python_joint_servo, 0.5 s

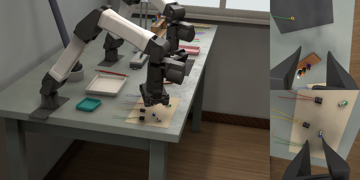R joints -1 34 78 73 77 57, 433 -235 58, -9 23 -97, 86 51 4, 32. L joints 24 25 88 69 89 -85, 413 188 59, -4 0 -100, 95 -32 -4, 64. Camera 865 -1654 714, -30 87 -38, 94 34 3
right.servo_j([-0.025, 0.595, 1.365, 1.278, 1.342, 0.999])
right.gripper.move(0.032)
left.servo_j([0.420, 0.436, 1.537, 1.203, 1.559, -1.477])
left.gripper.move(0.064)

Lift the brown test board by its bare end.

right.servo_j([-0.039, 0.619, 1.408, 1.218, 1.276, 1.288])
left.servo_j([0.535, 0.433, 1.612, 1.136, 1.561, -1.895])
